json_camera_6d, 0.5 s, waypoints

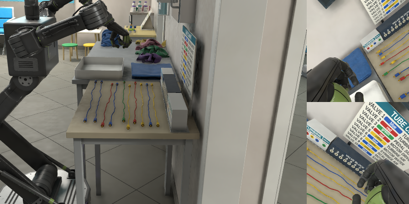R -162 -265 1697, -4 94 34, 100 2 5, 5, tips 18 32 106, 18 62 108, 6 43 74, -10 40 66, -21 39 60. L -319 -432 1951, -4 94 34, -100 -2 -5, 5, tips 18 -32 106, 18 -62 108, 6 -43 74, -10 -40 66, -21 -39 60. Base. Camera 597, 3 -94 -34
{"right": {"position": [-0.162, -0.265, 1.697], "rotation": [-0.043, -0.340, 0.939, 0.998, 0.019, 0.052], "gripper": 0.005, "thumb": [0.018, 0.032, 0.106], "index": [0.018, 0.062, 0.108], "middle": [0.006, 0.043, 0.074], "ring": [-0.010, 0.040, 0.066], "little": [-0.021, 0.039, 0.060]}, "left": {"position": [-0.319, -0.432, 1.951], "rotation": [0.042, 0.341, -0.939, -0.998, -0.019, -0.052], "gripper": 0.005, "thumb": [0.018, -0.032, 0.106], "index": [0.018, -0.062, 0.108], "middle": [0.006, -0.043, 0.074], "ring": [-0.010, -0.040, 0.066], "little": [-0.021, -0.039, 0.060]}, "base": [0.000, 0.000, 0.000]}

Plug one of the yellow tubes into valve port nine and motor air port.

{"right": {"position": [-0.164, -0.266, 1.695], "rotation": [-0.043, -0.342, 0.939, 0.999, 0.017, 0.051], "gripper": 0.005, "thumb": [0.018, 0.032, 0.107], "index": [0.018, 0.062, 0.108], "middle": [0.006, 0.043, 0.075], "ring": [-0.010, 0.040, 0.066], "little": [-0.021, 0.039, 0.060]}, "left": {"position": [-0.320, -0.433, 1.949], "rotation": [0.044, 0.342, -0.939, -0.998, -0.017, -0.053], "gripper": 0.006, "thumb": [0.018, -0.032, 0.106], "index": [0.018, -0.062, 0.108], "middle": [0.006, -0.043, 0.075], "ring": [-0.010, -0.040, 0.067], "little": [-0.021, -0.039, 0.059]}, "base": [0.021, 0.031, 0.012]}
